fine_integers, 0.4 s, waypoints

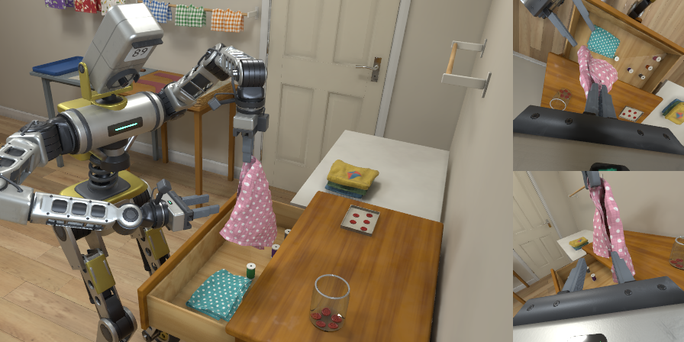R 476 -23 1059, 30 95 -10, 95 -30 0, 46. L 523 65 1178, 0 0 -100, -42 91 0, 3. Base. Camera 1135 -681 1644, -55 70 -46, 77 64 5
47650,-2318,105896,-15183,-11104,-13702,4558,52257,6510,117803,-6785,30645,17,330,0,0,0

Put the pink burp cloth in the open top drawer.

48316,27,107846,-15288,-11129,-13670,4558,52258,6492,117889,-6702,30642,-8,102,6,1,9
